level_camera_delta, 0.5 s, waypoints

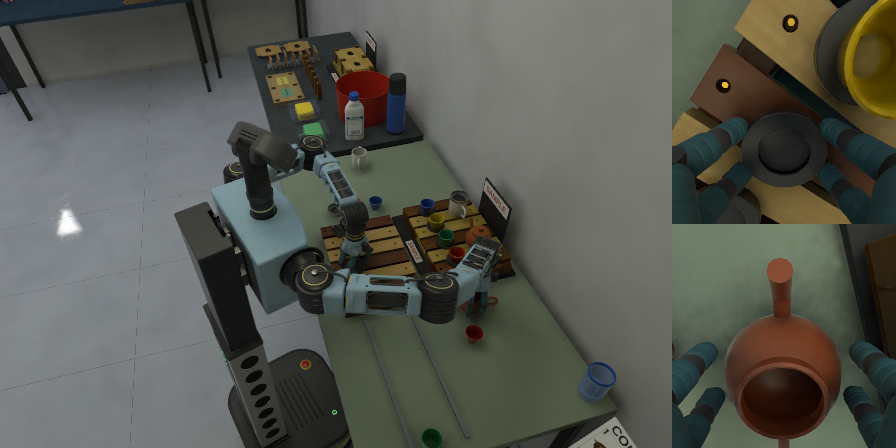R 368 1192 880, -1 100 0, 10 0 100, 91, tips 19 -54 131, 19 53 131, -19 54 131, -19 -53 131. L 13 1160 1006, 0 100 0, 64 0 77, 48, tips 19 32 131, 19 -32 131, -19 -32 131, -19 33 131. Base. Camera 2072, -3 70 72, 100 4 0

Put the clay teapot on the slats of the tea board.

R500507499500500500501t500500500i500500500m500500500r500500500 L500500500500500500496t500499499i500503499m500502499r500496499 B500500500
